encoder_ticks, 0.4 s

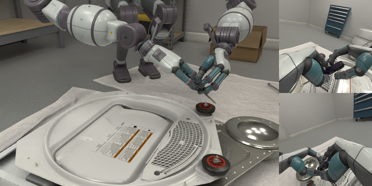R joints 75 43 -54 98 45 -27 63, 816 -69 280, 2 71 -70, 100 -3 0, 41, tips 21 27 153, 34 88 154, 9 89 154. L joints 79 34 -60 92 40 -27 64, 819 -33 251, -3 -72 -70, -100 4 1, 15, tips 21 -39 153, 34 -74 155, 9 -75 154. Torso joints 17. Camera 1542 -504 600, -86 30 -41, 33 94 0
2904,2536,1432,3159,2555,1744,2763,41,21,27,153,34,88,154,9,89,154,2945,2430,1368,3091,2504,1744,2780,15,21,-39,153,34,-74,155,9,-75,154,17

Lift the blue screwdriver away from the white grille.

2916,2577,1435,3186,2595,1740,2753,40,21,28,153,34,88,154,9,89,154,2945,2431,1368,3091,2504,1744,2780,0,25,-58,148,32,-64,152,8,-67,151,17
